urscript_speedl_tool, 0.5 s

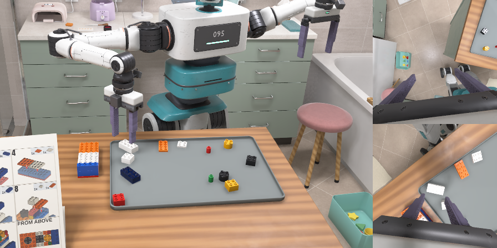R -174 771 1321, 0 100 -1, 82 0 -58, 65. L 501 541 1601, 0 100 0, -87 0 -49, 128. Base. Camera 838, 2 48 88, 100 -5 0

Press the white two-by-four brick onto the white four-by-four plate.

speedl(in_tool([0.036, -0.002, 0.026, 0.01, 0.00, 0.12]), a=5) # right
rq_move(126) # right
speedl(in_tool([0.000, 0.000, 0.000, 0.00, 0.00, 0.00]), a=5) # left
rq_move(0) # left
set_base([0.000, 0.000, 0.000])
